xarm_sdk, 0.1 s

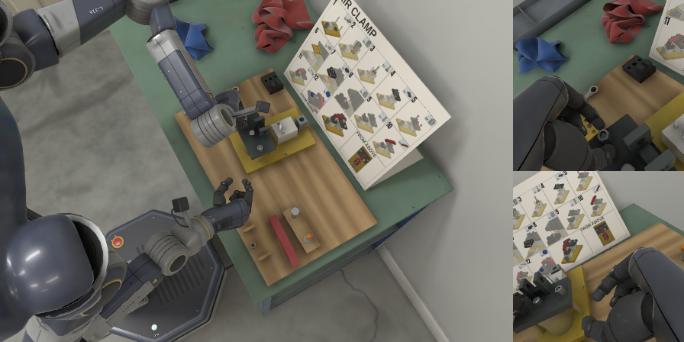R 373 -89 139, 50 73 -47, 82 -57 0, 10, tips 15 29 124, 15 64 125, 6 43 74, -10 40 66, -21 39 59. L 470 65 117, 27 -9 -96, -30 -96 0, 9, tips 15 -30 124, 15 -64 126, 6 -43 74, -10 -40 66, -21 -39 59. Base. Camera 267 -411 1049, 16 33 -93, 88 -48 -2
right.set_servo_cartesian([372.9, -89.2, 138.8, -180.0, -61.8, 55.5])
right.set_gripper_position(85)
right.move_thumb(14.9, 29.1, 124.0)
right.move_index(15.0, 64.2, 125.3)
right.move_middle(6.3, 43.3, 74.0)
right.move_ring(-9.5, 40.3, 65.9)
right.move_little(-21.0, 39.2, 59.4)
left.set_servo_cartesian([470.1, 64.9, 117.2, 180.0, -16.6, -17.2])
left.set_gripper_position(82)
left.move_thumb(14.8, -29.7, 124.4)
left.move_index(15.3, -64.4, 125.6)
left.move_middle(6.5, -43.4, 74.1)
left.move_ring(-10.0, -40.0, 66.2)
left.move_little(-21.4, -39.1, 59.3)
base.move(0.0, 0.0, 0.0)

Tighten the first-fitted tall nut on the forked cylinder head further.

right.set_servo_cartesian([372.8, -88.7, 138.8, -179.9, -61.8, 55.5])
right.set_gripper_position(86)
right.move_thumb(15.1, 30.0, 124.0)
right.move_index(15.5, 64.0, 125.2)
right.move_middle(6.2, 43.2, 74.0)
right.move_ring(-9.6, 40.3, 65.4)
right.move_little(-20.8, 39.1, 59.4)
left.set_servo_cartesian([470.5, 65.1, 117.5, 180.0, -16.7, -17.4])
left.set_gripper_position(73)
left.move_thumb(14.7, -31.7, 124.4)
left.move_index(15.3, -61.8, 125.5)
left.move_middle(6.4, -43.6, 73.6)
left.move_ring(-10.0, -40.0, 66.4)
left.move_little(-20.8, -39.3, 59.1)
base.move(0.0, 0.1, 0.0)
